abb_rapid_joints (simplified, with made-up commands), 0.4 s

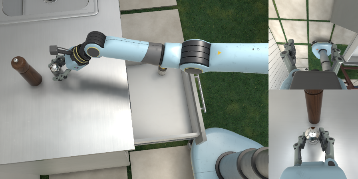R joints 67 16 29 26 -48 154, 814 -406 956, 76 6 -65, 8 -100 0, 38. L joints 54 0 61 0 -113 0, 611 241 900, -1 0 -100, 0 -100 0, 104. Torso joints 419. Camera 554 9 1853, -3 -33 -94, -99 11 -1
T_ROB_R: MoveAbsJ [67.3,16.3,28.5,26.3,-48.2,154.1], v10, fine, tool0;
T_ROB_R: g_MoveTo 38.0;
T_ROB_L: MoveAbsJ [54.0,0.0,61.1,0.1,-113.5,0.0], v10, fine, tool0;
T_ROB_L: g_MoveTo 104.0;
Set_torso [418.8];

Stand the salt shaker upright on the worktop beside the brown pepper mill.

T_ROB_R: MoveAbsJ [67.2,16.2,27.0,26.8,-46.8,153.3], v30, fine, tool0;
T_ROB_R: g_MoveTo 26.3;
